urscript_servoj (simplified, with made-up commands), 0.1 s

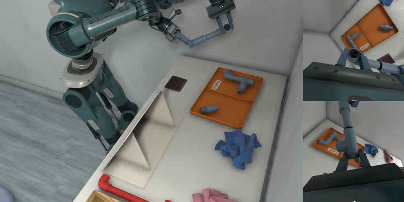R joints 109 -10 -120 96 -124 93 -91, 502 35 1048, 82 -30 -48, 6 -80 60, 32. L joints 81 2 -45 53 43 -97 -37, 662 57 1121, 38 -8 -92, -88 -33 -33, 32. Torso joints 446. Base. Camera 553 -1126 1726, -17 73 -66, 98 16 -7
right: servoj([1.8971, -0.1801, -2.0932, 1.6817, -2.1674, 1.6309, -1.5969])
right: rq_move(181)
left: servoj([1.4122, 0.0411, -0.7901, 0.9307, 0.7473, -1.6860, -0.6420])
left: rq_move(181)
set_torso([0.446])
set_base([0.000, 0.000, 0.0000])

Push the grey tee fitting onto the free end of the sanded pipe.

right: servoj([1.8974, -0.1794, -2.0859, 1.6746, -2.1558, 1.6328, -1.6029])
right: rq_move(254)
left: servoj([1.4093, 0.0429, -0.7900, 0.9402, 0.7471, -1.6903, -0.6375])
left: rq_move(252)
set_base([0.000, 0.000, -0.0004])
